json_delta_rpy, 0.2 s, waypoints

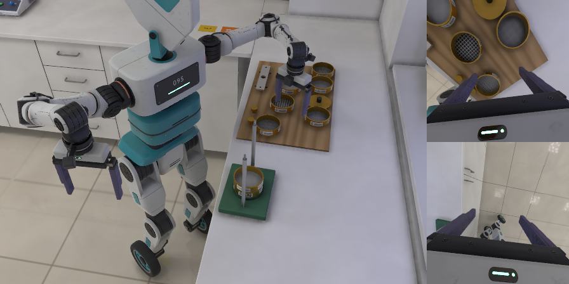R 398 -501 353, 0 0 -100, -79 -62 0, 128. L 356 405 121, 0 0 -100, 100 5 0, 121. Base. Camera 1216 -794 1265, -55 49 -68, 68 73 -3

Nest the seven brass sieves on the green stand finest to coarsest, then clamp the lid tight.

{"right": {"position": {"x": 0.0, "y": 0.0, "z": -0.1}, "rotation": {"roll": -0.1, "pitch": 0.0, "yaw": 0.0}}, "left": {"position": {"x": -14.2, "y": 62.6, "z": -5.9}, "rotation": {"roll": 0.5, "pitch": 0.0, "yaw": 0.1}}}
